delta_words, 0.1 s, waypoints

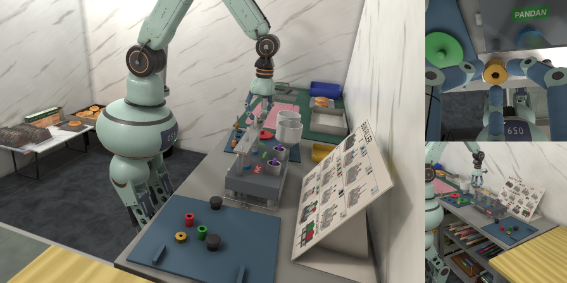R 189 345 1005, 0 100 1, -82 1 -57, 30, tips 0 -24 146, 20 10 146, -20 12 146. Base. Camera 543, 2 41 91, 100 -5 0

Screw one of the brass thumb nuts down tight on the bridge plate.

R down 1 near 1 ccw 38 open 3t500499500i501501500m500500500 B499500500
